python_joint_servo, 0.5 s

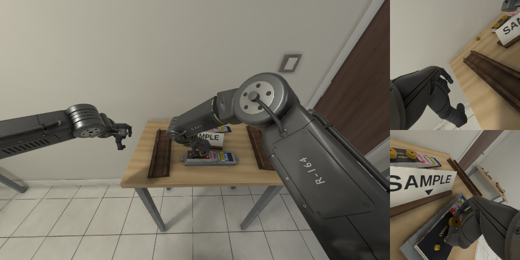R joints 114 -9 -140 77 -69 81 -32, 528 -42 40, -1 0 -100, 20 -98 0, 12, tips 14 23 90, 14 57 92, 5 38 53, -8 36 48, -19 35 44. L joints 116 66 -116 118 66 -61 60, 520 263 133, 0 0 -100, -100 0 0, 33, tips 13 -8 91, 13 -70 93, 6 -37 62, -9 -34 56, -18 -32 49. Torso joints 676. Base. Camera 139 0 507, 77 -2 -64, -2 -100 0
right.servo_j([1.986, -0.163, -2.438, 1.351, -1.205, 1.407, -0.562])
right.gripper.move(0.012)
right.move_thumb(0.014, 0.023, 0.090)
right.move_index(0.014, 0.057, 0.092)
right.move_middle(0.005, 0.038, 0.053)
right.move_ring(-0.008, 0.036, 0.048)
right.move_little(-0.019, 0.035, 0.044)
left.servo_j([2.027, 1.144, -2.028, 2.068, 1.156, -1.064, 1.051])
left.gripper.move(0.033)
left.move_thumb(0.013, -0.008, 0.091)
left.move_index(0.013, -0.070, 0.093)
left.move_middle(0.006, -0.037, 0.062)
left.move_ring(-0.009, -0.034, 0.056)
left.move_little(-0.018, -0.032, 0.049)
torso.move(0.676)
base.move(0.000, 0.000, 0.000)

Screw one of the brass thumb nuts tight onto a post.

right.servo_j([2.026, 0.094, -2.337, 1.771, -1.833, 1.139, -0.918])
right.gripper.move(0.018)
right.move_thumb(0.013, 0.018, 0.090)
right.move_index(0.014, 0.059, 0.091)
right.move_middle(0.005, 0.038, 0.052)
right.move_ring(-0.009, 0.036, 0.046)
right.move_little(-0.018, 0.034, 0.043)
left.move_ring(-0.009, -0.033, 0.056)
left.move_little(-0.017, -0.032, 0.049)
